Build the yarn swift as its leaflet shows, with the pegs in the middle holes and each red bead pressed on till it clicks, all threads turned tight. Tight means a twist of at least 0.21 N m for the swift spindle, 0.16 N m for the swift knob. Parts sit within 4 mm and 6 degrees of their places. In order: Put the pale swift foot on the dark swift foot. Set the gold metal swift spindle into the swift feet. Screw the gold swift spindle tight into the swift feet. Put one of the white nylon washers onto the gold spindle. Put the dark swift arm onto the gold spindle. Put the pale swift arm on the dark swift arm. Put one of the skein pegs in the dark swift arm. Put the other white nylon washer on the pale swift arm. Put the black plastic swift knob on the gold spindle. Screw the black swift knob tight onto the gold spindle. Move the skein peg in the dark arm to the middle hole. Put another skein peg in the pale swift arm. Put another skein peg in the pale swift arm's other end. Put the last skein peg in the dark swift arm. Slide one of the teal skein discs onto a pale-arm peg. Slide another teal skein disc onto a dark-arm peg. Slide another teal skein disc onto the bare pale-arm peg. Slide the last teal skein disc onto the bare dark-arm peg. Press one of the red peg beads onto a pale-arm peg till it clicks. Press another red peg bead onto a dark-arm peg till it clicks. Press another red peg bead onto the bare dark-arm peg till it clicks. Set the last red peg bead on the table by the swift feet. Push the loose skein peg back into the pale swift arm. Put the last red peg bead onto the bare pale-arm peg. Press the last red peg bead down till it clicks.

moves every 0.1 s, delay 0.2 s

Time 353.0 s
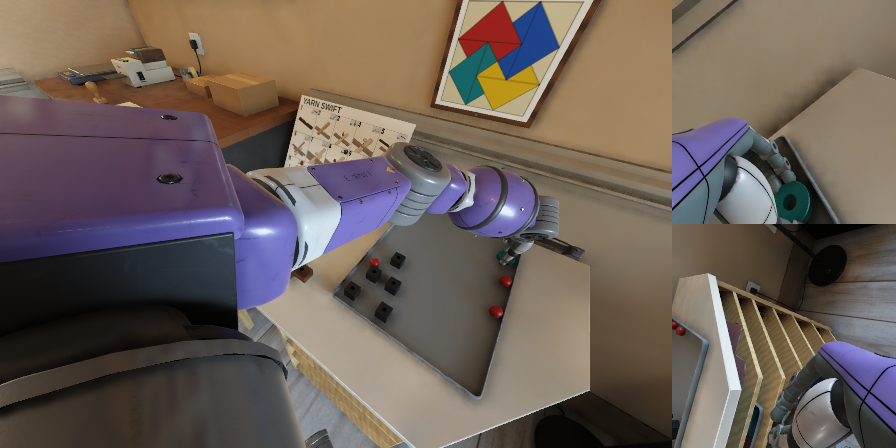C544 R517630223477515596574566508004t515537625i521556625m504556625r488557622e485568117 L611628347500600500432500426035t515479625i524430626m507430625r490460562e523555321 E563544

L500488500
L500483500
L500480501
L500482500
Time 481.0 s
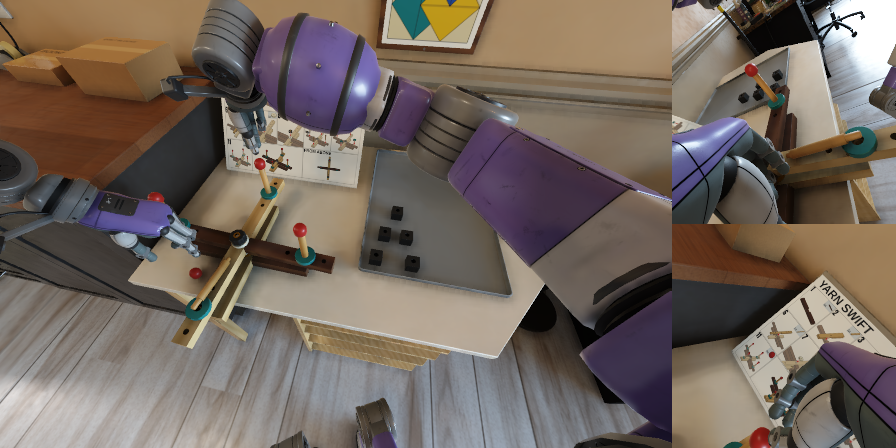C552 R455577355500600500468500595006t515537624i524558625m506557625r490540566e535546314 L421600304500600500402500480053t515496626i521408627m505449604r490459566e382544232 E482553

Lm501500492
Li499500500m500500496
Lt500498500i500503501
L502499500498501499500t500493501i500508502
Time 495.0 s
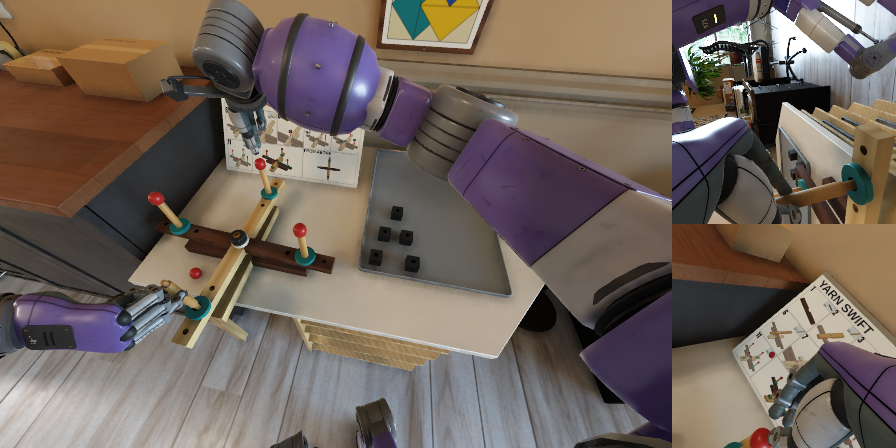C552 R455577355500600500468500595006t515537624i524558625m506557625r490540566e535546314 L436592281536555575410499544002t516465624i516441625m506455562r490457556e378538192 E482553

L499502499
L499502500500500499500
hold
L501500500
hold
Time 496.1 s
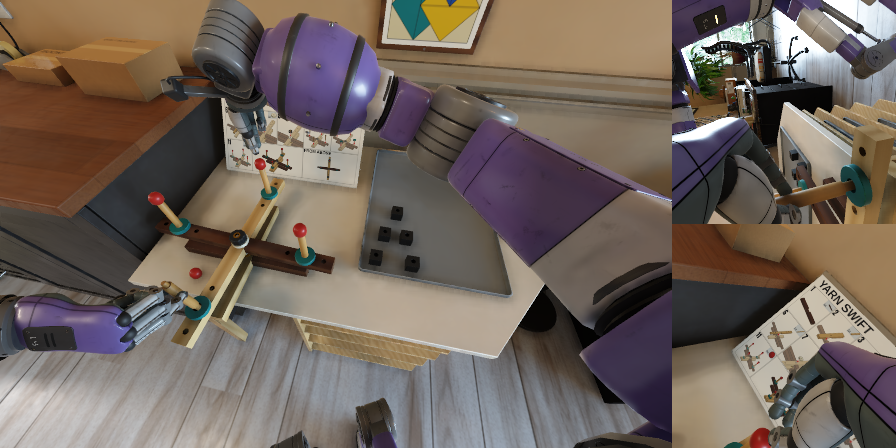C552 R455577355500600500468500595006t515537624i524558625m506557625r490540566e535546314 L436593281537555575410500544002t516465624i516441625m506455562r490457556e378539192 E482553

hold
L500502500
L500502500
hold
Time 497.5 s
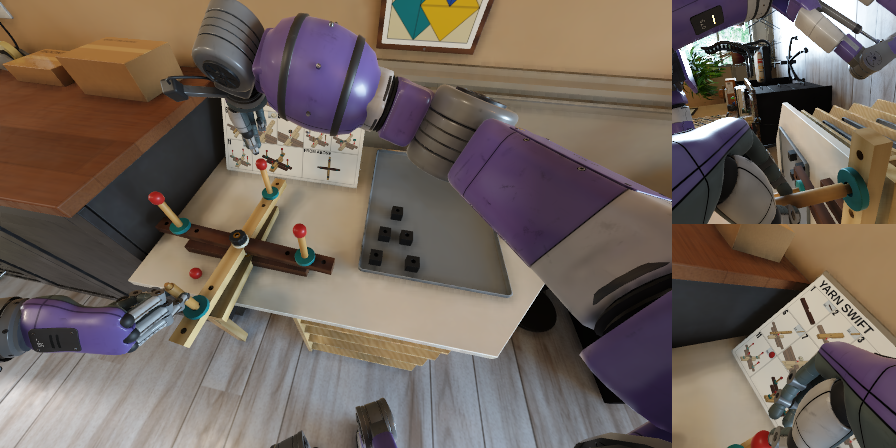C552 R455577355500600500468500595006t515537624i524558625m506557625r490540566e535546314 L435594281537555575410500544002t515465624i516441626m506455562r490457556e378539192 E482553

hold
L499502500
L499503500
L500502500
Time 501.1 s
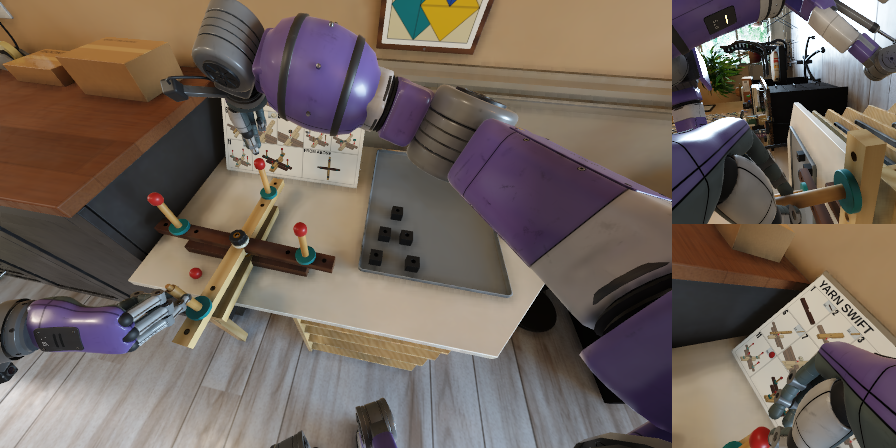C552 R455577355500600500468500595006t515537624i524558625m506557625r490540566e535546314 L435596281542553574411510544003t515466624i517442626m506455562r490457556e378541194 E482553

L501500500500500502500
L502501500501500503500
L502501500501500503500t502492498i500507498
L501502499
L500502500
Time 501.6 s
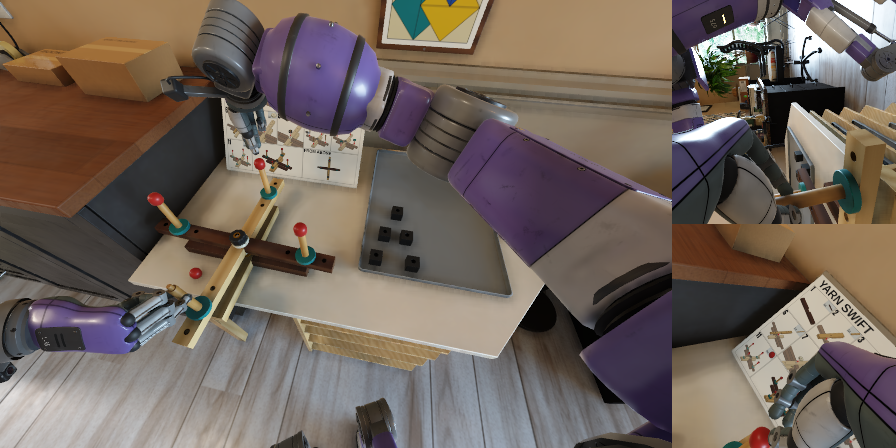C552 R455577355500600500468500595006t515537624i524558625m506557625r490540566e535546314 L436596282540554574410506544003t515466624i517442626m506455562r490457556e378541194 E482553

L500503500
L500503500
hold
hold
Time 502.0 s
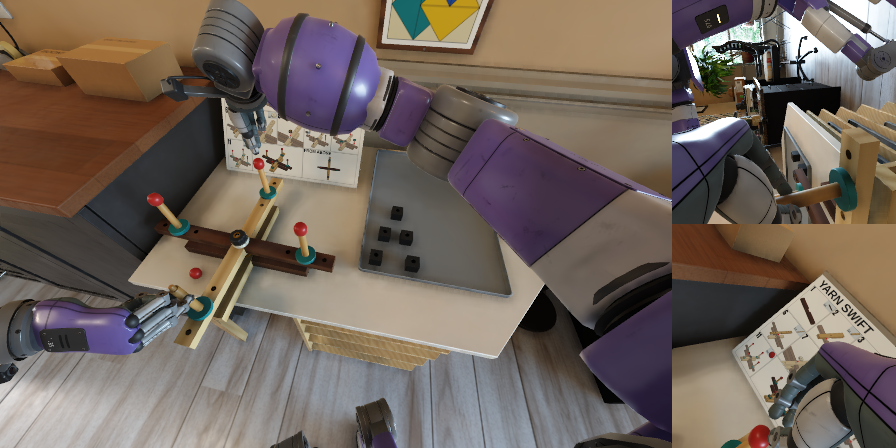C552 R455577355500600500468500595006t515537624i524558625m506557625r490540566e535546314 L436597281540554574410506544002t516465624i516441626m506455562r490457556e378541194 E482553

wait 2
Lt501496499i501505499
Lt500499500i500501500
Lt500501500i500499500
Lt500502500i500499500
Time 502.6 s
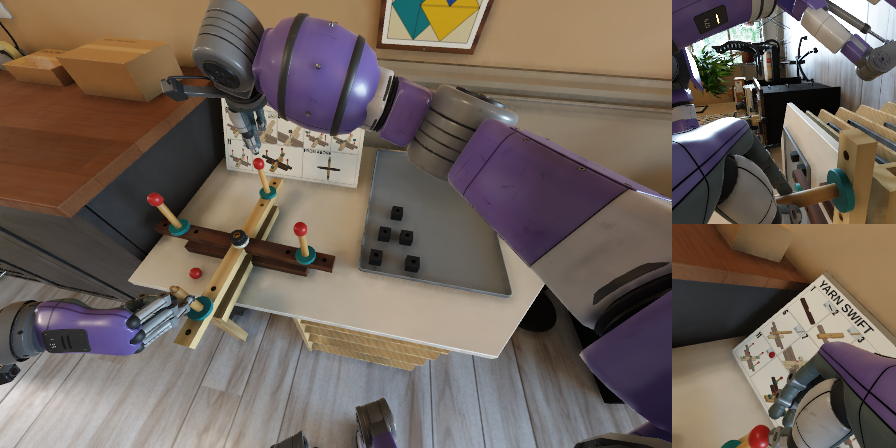C552 R455577355500600500468500595006t515537624i524558625m506557625r490540566e535546314 L436597281540554574410506544003t516466624i516440626m506455562r490457556e378542194 E482553

Lt500502500i500498500
Lt500503500i499497500
Lt500503500i499496500
Lt500502500i499497499m500501505r500502504
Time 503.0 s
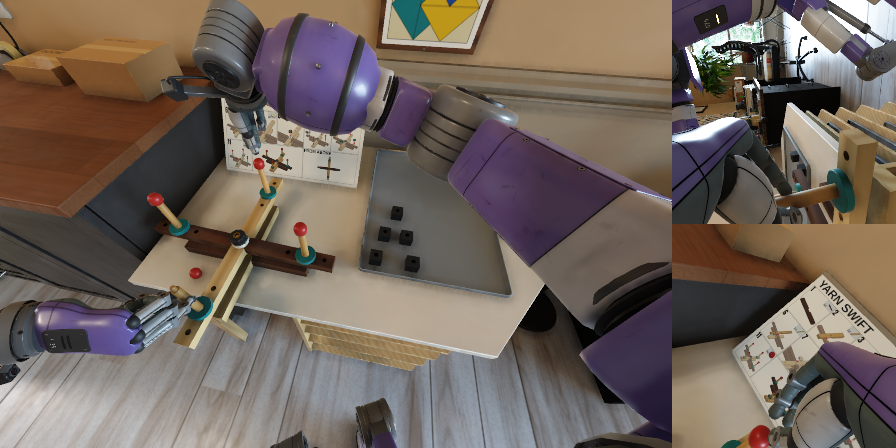C552 R455577355500600500468500595006t515537624i524558625m506557625r490540566e535546314 L436597281540554574410506544006t516468624i516439626m506455562r490457556e378542194 E482553

Lm500501504r500501505
Lm500501508r500501505
L500499500t500504500i500497500m500500503r500501506
L500496500t500507500i500495500m500500502
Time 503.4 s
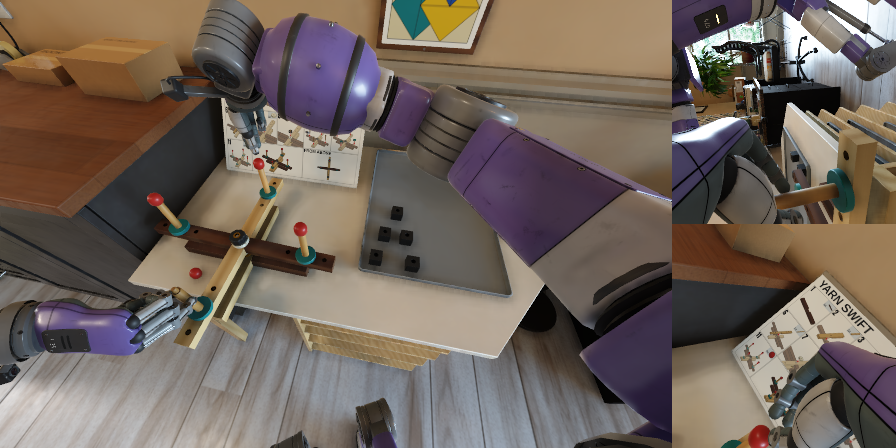C552 R455577355500600500468500595006t515537624i524558625m506557625r490540566e535546314 L436597281540554574410506544009t515470624i515435625m507456566r490458560e378542194 E482553

L500492499m500500502r500501504
L499485498i500497500
L498478497
L496471495m500500502
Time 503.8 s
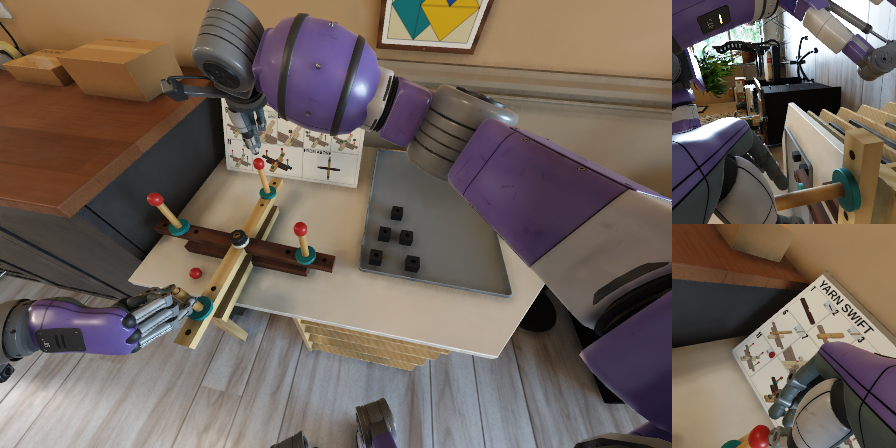C552 R455577355500600500468500595006t515537624i524558625m506557625r490540566e535546314 L436595281540554574410506544018t515476624i515431625m507456570r490460565e378541193 E482553

L496470495m500500502
L497475496m500500502
L498484497m500500502
hold
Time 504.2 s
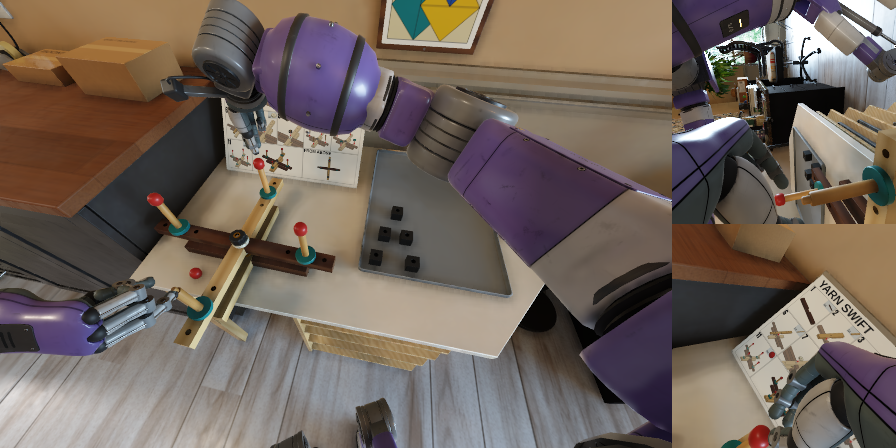C552 R455577355500600500468500595006t515537624i524558625m506557625r490540566e535546314 L434584279539554574410506544019t515477624i515430625m507457572r490460566e378535189 E482553

hold
L500500500
hold
Li500499500m499500501
Lt499507502i501491502m499499508
Lt499519502i501479502m498489532
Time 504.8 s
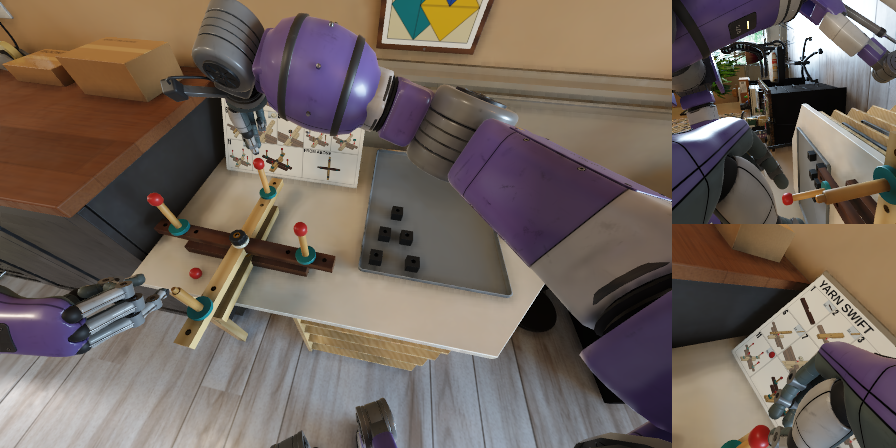C552 R455577355500600500468500595006t515537624i524558625m506557625r490540566e535546314 L434581279540554574410506544019t515477624i515430625m507457574r490460566e379533188 E482553

Lt500528500i505474500m498460547
Lt501528497i506478498m499447541
Li507484497m502450520
Lm502471504
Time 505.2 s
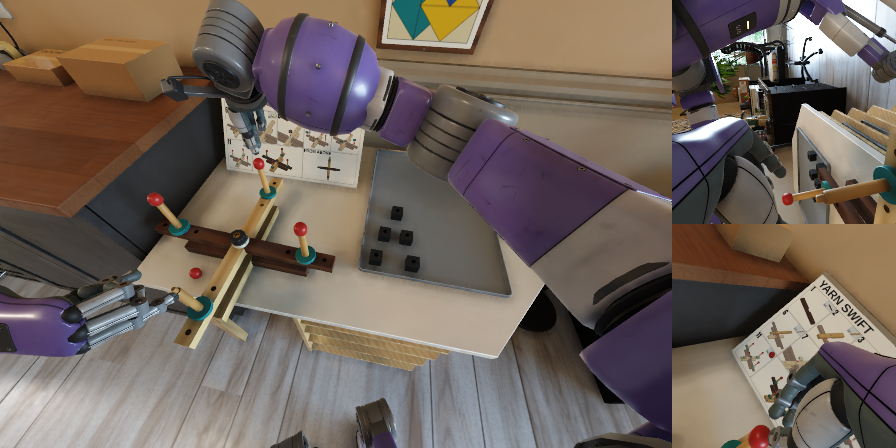C552 R455577355500600500468500595006t515537624i524558625m506557625r490540566e535546314 L434581279540554574410506544051t515494627i517410628m505447606r490460566e379533188 E482553

Lm502486499
hold
L499500501499500500500t500496501i500505500m500505499
L497499502498498501500t500490502i500510501m500512500
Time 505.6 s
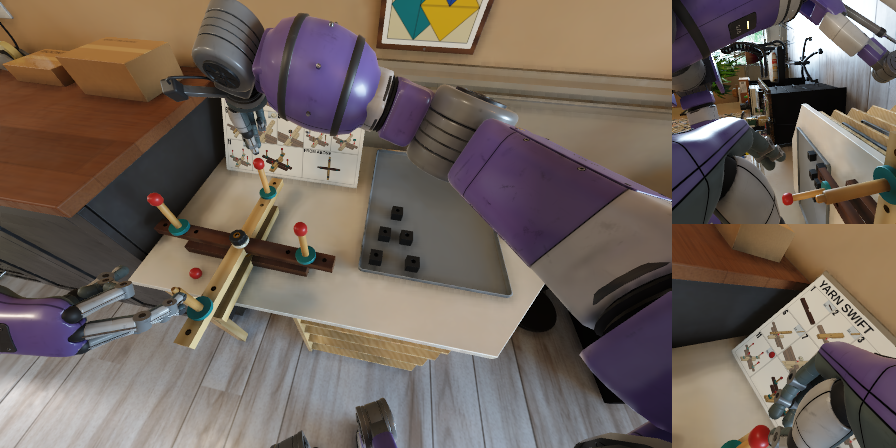C552 R455577355500600500468500595006t515537624i524558625m506557625r490540566e535546314 L434581279540554574410506544096t515512623i523396625m506395626r490460566e379533188 E482553

L495498505495495503500t499487501i500510500m500512500
L493497508492492504500t499487500m500512500
L490497511490490505500t500490500i500507499m500512500
L488497513488488505500t500490500i500510500m500512500
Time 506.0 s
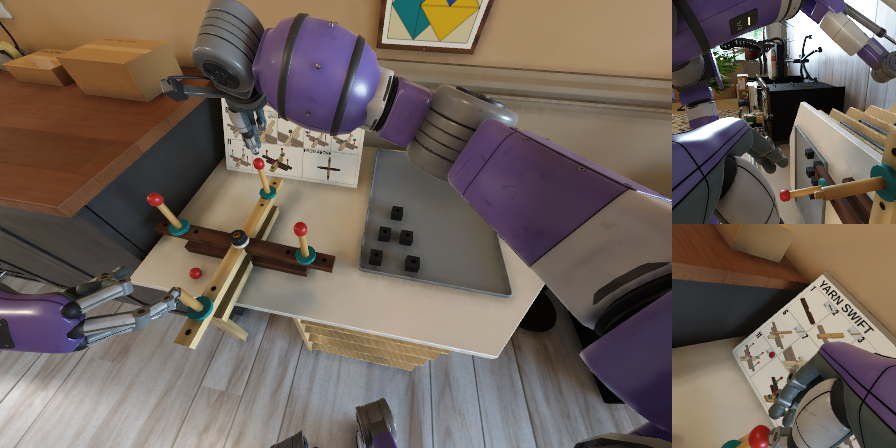C552 R455577355500600500468500595006t515537624i524558625m506557625r490540566e535546314 L433581280536557573409506541083t515503625i523406627m506404625r490460566e379533188 E482553

L488496514487487505500t500488500i500511500m500512500
L488497514486487504500t500490500i500511500m500512500
L490500514486487503500t500490500i500511500m500505500
L492505514486487503500t500497500i500505500m500505500e497506518
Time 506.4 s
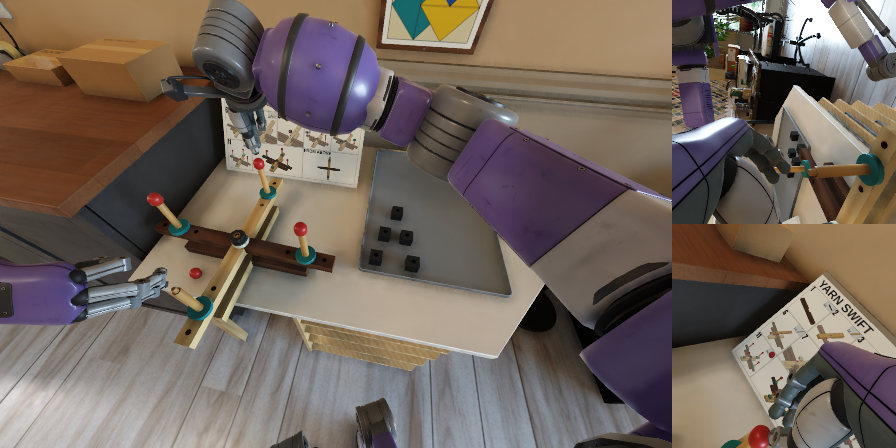C552 R455577355500600500468500595006t515537624i524558625m506557625r490540566e535546314 L428580284521571567403505525057t515490625i523417626m506419625r490460566e378535190 E482553

L494509515486487503500t500497500i500505500
L495513516486487502500t500501500i500501500m500501500
L496516516486487501500t500494499i500505499m500503499r500500499
L496517517486487500500t500498500i500501500m500501500r500500501
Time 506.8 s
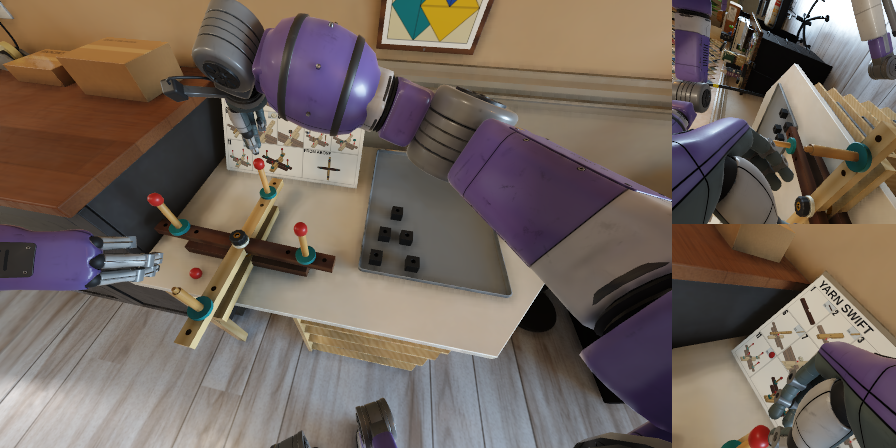C552 R455578355500600500468500595006t515537624i524558625m506557625r490540566e535546314 L423583291505585552400503504040t515482625i523426626m506427625r490460566e377539201 E482553

L496517517486487499500t500495499i500502499m500502499r499500500
L496517517486487499500t500500501i500499500m500499500r500500501
L496517517486487499500t500501500
L496518517486487498500t500501500m500499501
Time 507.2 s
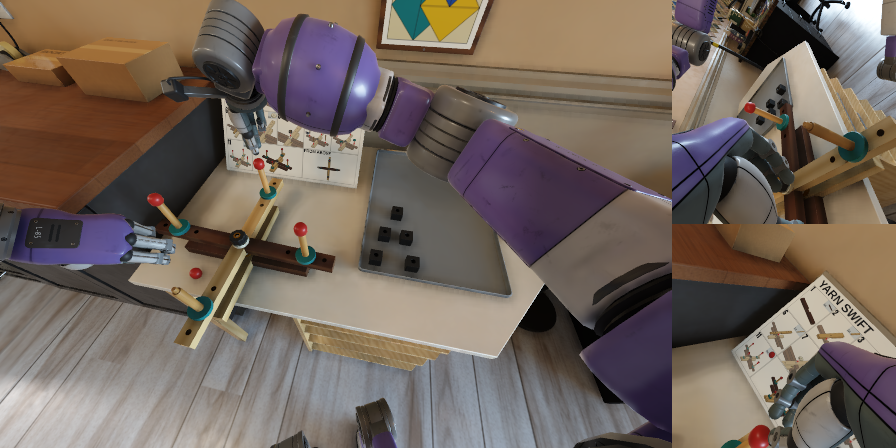C552 R455578355500600500468500595006t515537624i524558625m506557625r490540566e535546314 L421589296498593536401503487035t515479624i523429625m506428625r490460566e377543209 E482553

L496520516487488497500
L496527515487488496500
L498535514488488496500e507512522
L499540511490490497500e507513518
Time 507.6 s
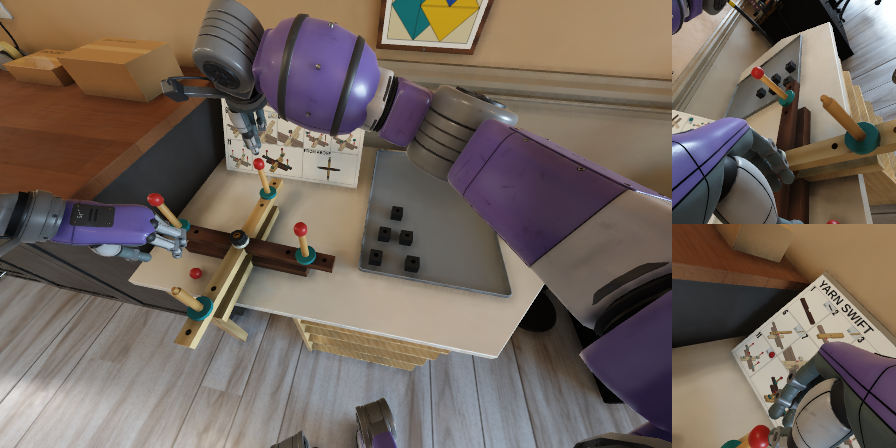C552 R455578355500600500468500595006t515537624i524558625m506557625r490540566e535546314 L420597302496599516405501469036t515479624i523428625m506428625r490460566e379547219 E482553

L500538508494493498500
L500529503497497499500
L500518501499499500500
L500508500
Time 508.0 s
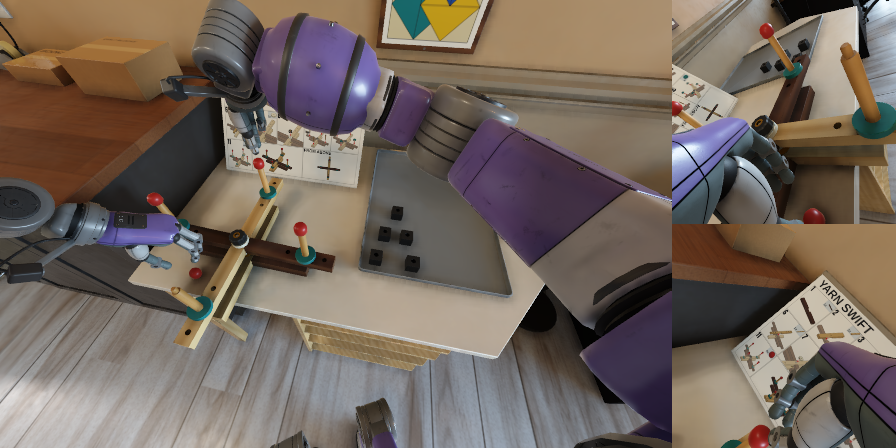C552 R455577355500600500468500595006t515537624i524558625m506557625r490540566e535546313 L419612306500600501410500456036t515479624i523428625m506428625r490460566e382552227 E482553

L500503500
hold
L500500500
hold
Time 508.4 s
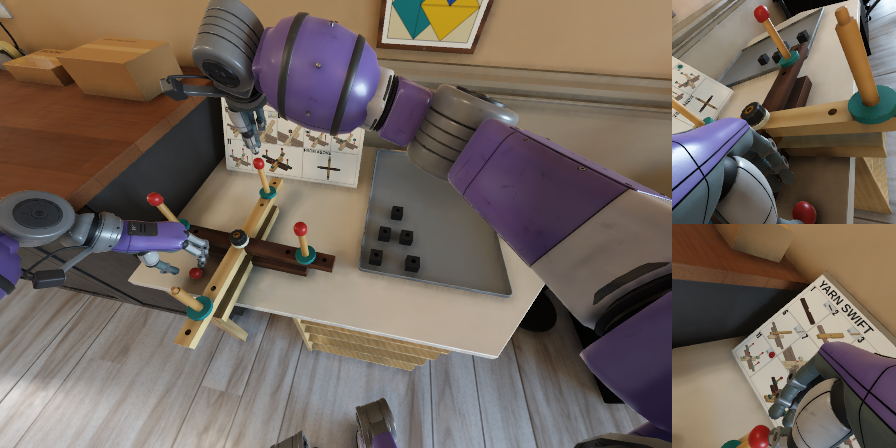C552 R455577355500600500468500595006t515537624i524558625m506557625r490540566e535546314 L419617307500600500411500455036t515479624i523428625m506428625r490460566e383555228 E482553

hold
L500503500
L500508500
L499515500
L499519500t500498500i500502500m500502500
L500516500t500496499i500501500m500502499r500500499
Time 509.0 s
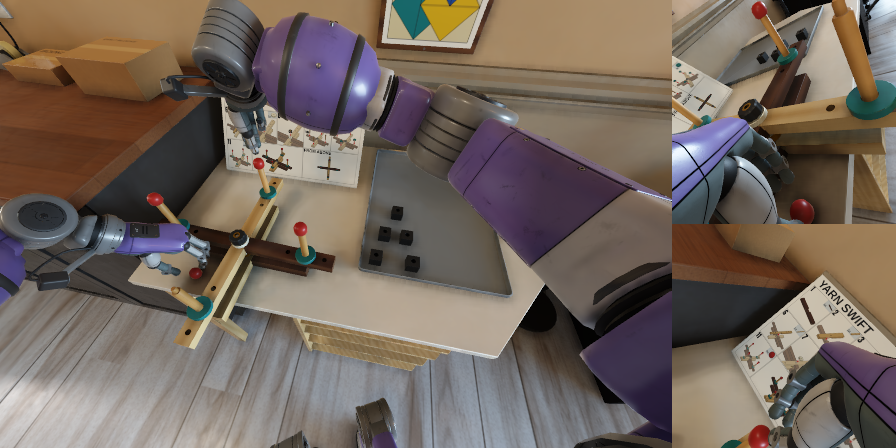C552 R455577355500600500468500595006t515537624i524558625m506557625r490540566e535546314 L419620307500600500411500455036t515479624i523428625m506428625r490460566e383556228 E482553

L501510500t500498500m500502500
L500505500t500497500m500502500
Lt500496500i500502500m500502500r500500497
Lt500500501i501500500m500501500r500500501
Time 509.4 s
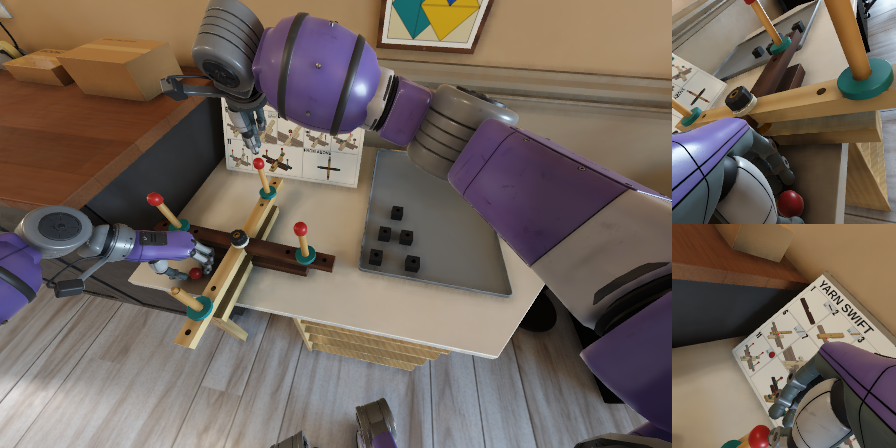C552 R455577355500600500468500595006t515537624i524558625m506557625r490540566e535546314 L419625307500600500411500455031t515476624i523429625m506430625r490460566e384558229 E482553

Lt500499500i500501500m500502500r500500501
Lt500497500i500504500m500505500
Lt500495500
Li500504500m500505500
Lt500496500i500504500m500505500
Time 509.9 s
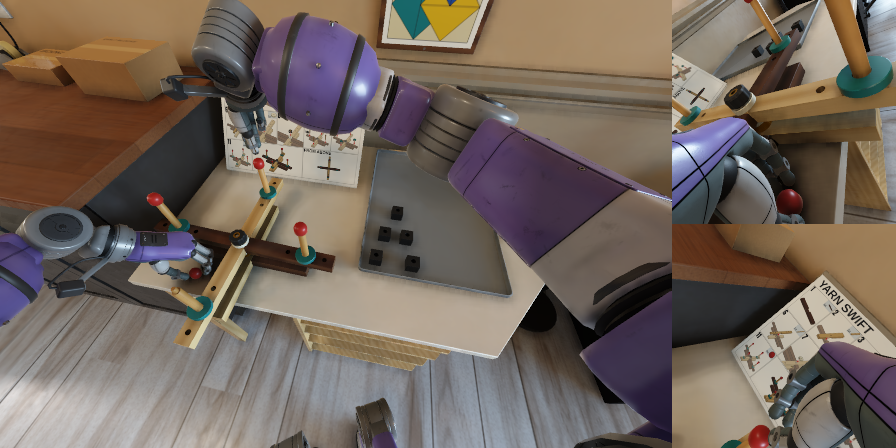C552 R455577355500600500468500595006t515537624i524558625m506557625r490540566e535546314 L419625307500600500411500455025t515473624i523432625m506434625r490460566e384558229 E482553

Lt500501500i500504500m500502500
Li500504500m500499500
Li500505500
Lt500497499i500499500m500502499
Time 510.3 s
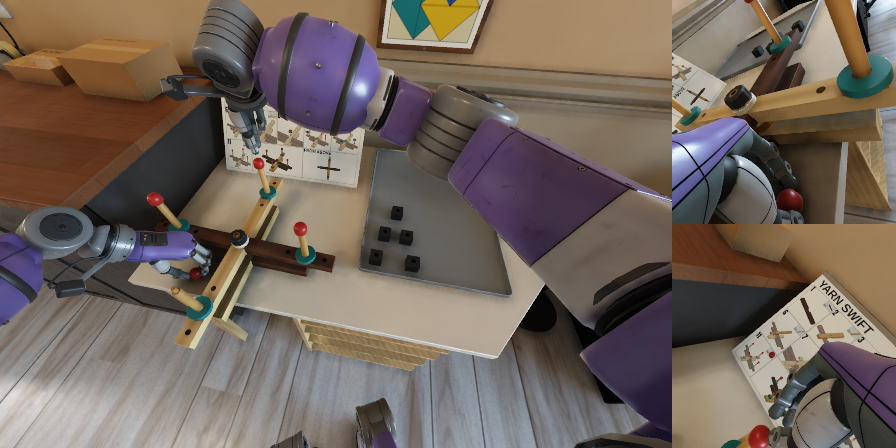C552 R455577355500600500468500595006t515537624i524558625m506557625r490540566e535546314 L419625307500600500411500455020t515471625i524437625m506437626r490460566e384558229 E482553

Lt500493499i500500499m500504499r500500499
Lr500500497
Lt500495499i500502499
Lr500500497
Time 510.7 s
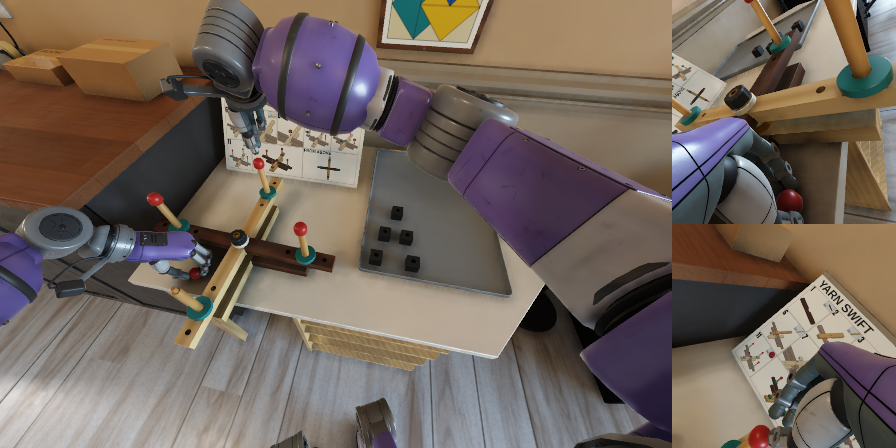C552 R455577355500600500468500595006t515537624i524558625m506557625r490540566e535546314 L419625307500600500411500455018t515471624i524437625m506437625r490460565e384558229 E482553

Lr500499498
Lr500499498
L500499500
L500493500
L500484499
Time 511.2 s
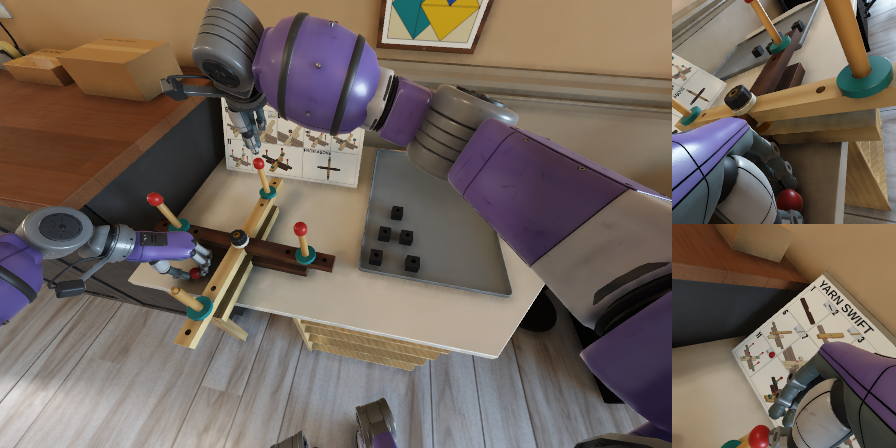C552 R455577355500600500468500595006t515537624i524558625m506557625r490540566e535546314 L419625307500600500411500455018t515470624i524437625m506437625r490459561e384558229 E482553

L502471497500499500500
L505461493500498500500e491480490
L510454487500497500500m500503499r500500499
L515453480500495500500i499502500
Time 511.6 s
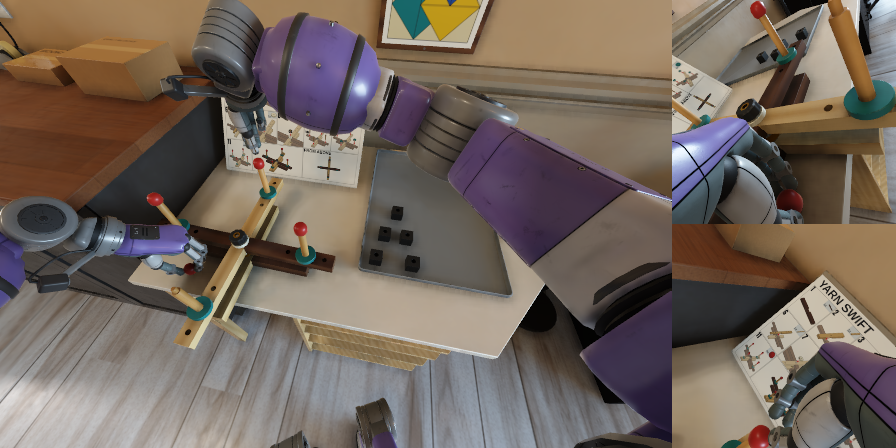C552 R455577355500600500468500595006t515537624i524558625m506557625r490540566e535546314 L420617306500600500411500454018t515470624i524438625m506437625r490459561e383556227 E482553

L519455474500494499500t501495499m500504499
L521457472499493499500r500500499
L522457470499493499500
L522460470500493500500
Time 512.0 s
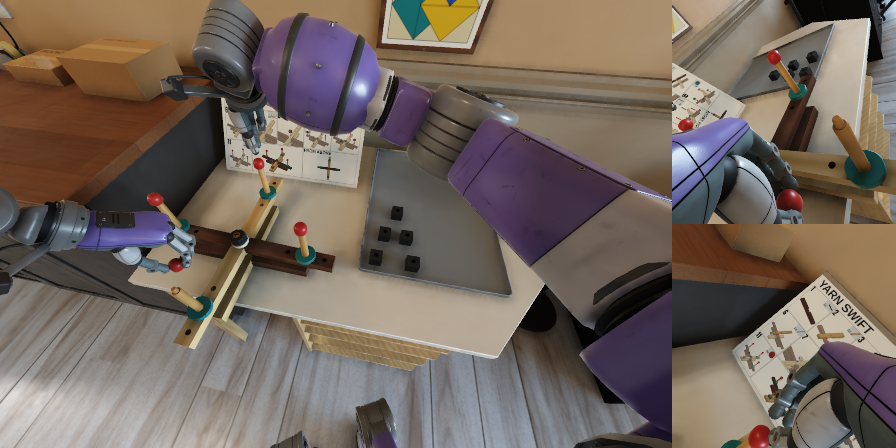C552 R455577355500600500468500595006t515537624i524558625m506557625r490540566e535546314 L426598297500600501415500448018t515470624i523438625m506438626r490459560e379547219 E482553

L521468472500493500500
L517478477499494499500
L511491485499496499500
L506499492
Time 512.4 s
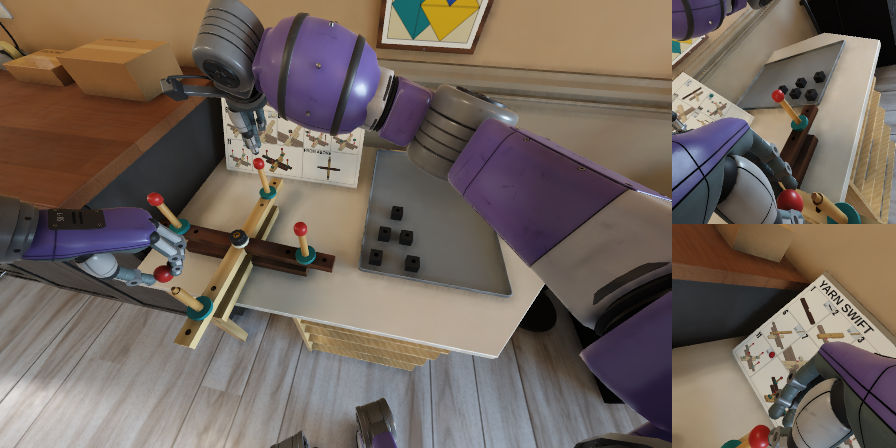C552 R455577355500600500468500595006t515537624i524558625m506557625r490540566e535546314 L435583285499600501421500439018t516470624i523438625m506438626r490459559e377540210 E482553

hold
L501501499
Lt499494498m500503498
hold
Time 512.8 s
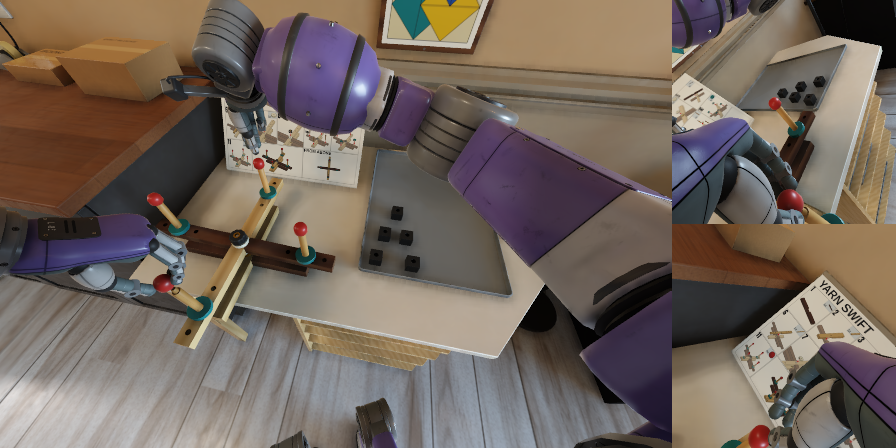C552 R455577355500600500468500595006t515537624i524558625m506557625r490540566e535546314 L437582282500600500422500437018t516470624i523438625m506438626r490459559e377539207 E482553

hold
L500502500
L500503500
L500505501
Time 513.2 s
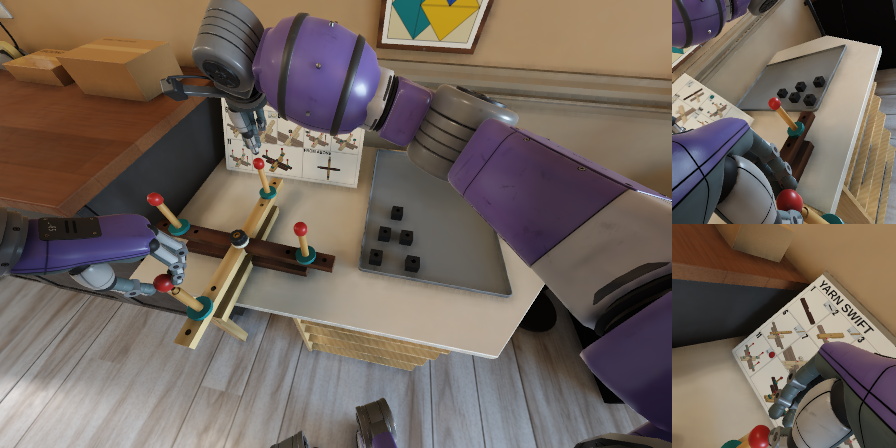C552 R455577355500600500468500595006t515537624i524558625m506557625r490540566e535546314 L437582282500600500422500437017t515470624i523438625m507438625r490459559e377539207 E482553

L500505501
L500505501
L500503500
L500502500
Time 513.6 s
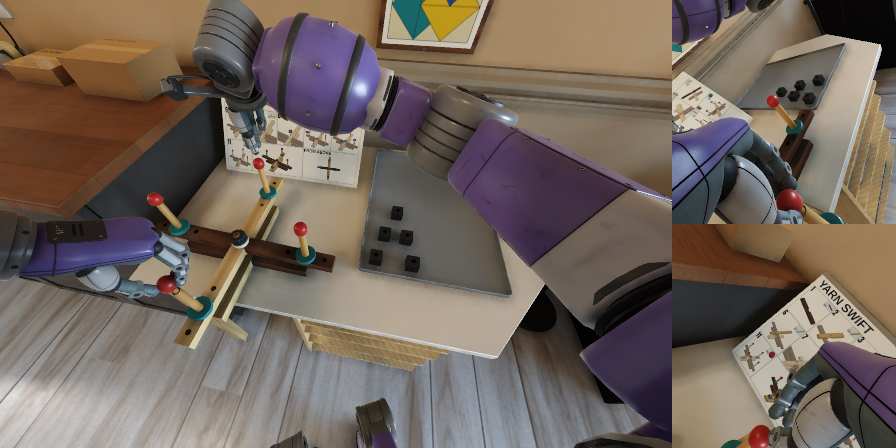C552 R455577355500600500468500595006t515537624i524558625m506557625r490540566e535546314 L437584282500600500422500438017t515470624i523438625m507438625r490459559e377539207 E482553

hold
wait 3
L500501500
hold
L500502500
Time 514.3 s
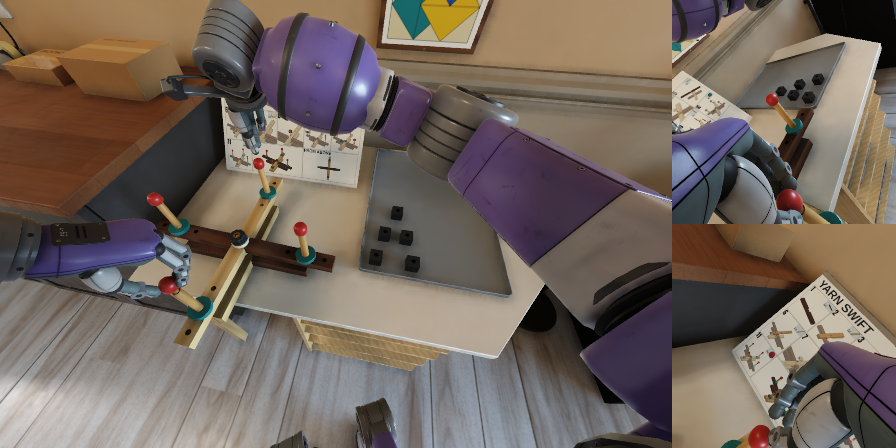C552 R455577355500600500468500595006t515537624i524558625m506557625r490540566e535546314 L437585282500600500422500438017t515470624i523438625m507438625r490459559e377540207 E482553

L500502500
L500502500t500495499m500504498
L500502500
L500503500
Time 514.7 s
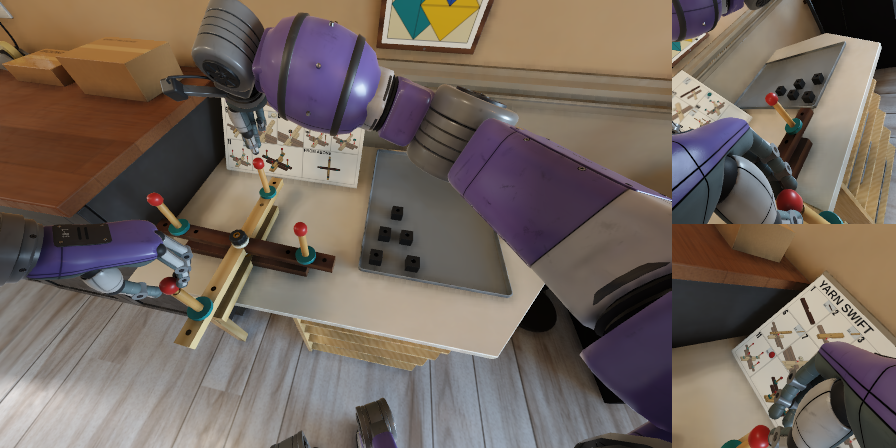C552 R455577355500600500468500595006t515537624i524558625m506557625r490540566e535546314 L437585282500600500422500437017t515470624i523438625m507438625r490459559e377540207 E482553

hold
hold
hold
hold
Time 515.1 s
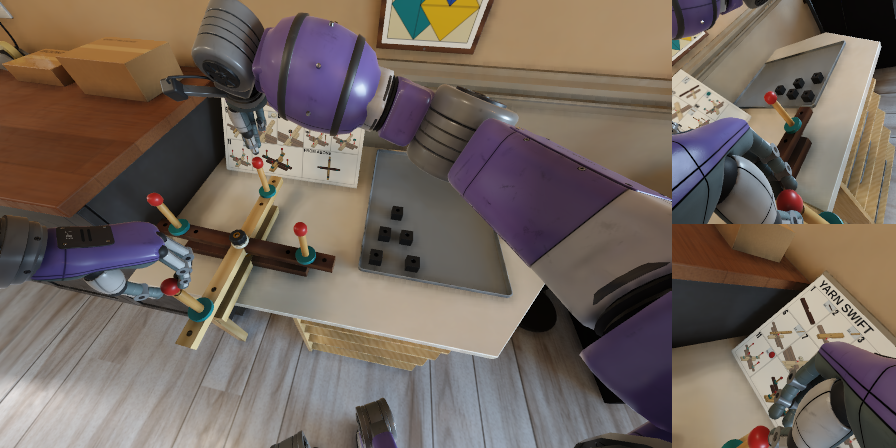C552 R455577355500600500468500595006t515537624i524558625m506557625r490540566e535546314 L437586282500600500422500438018t515471624i523438625m507438625r490459559e377540207 E482553

L500498500
L500496499
L500495499
L500495500
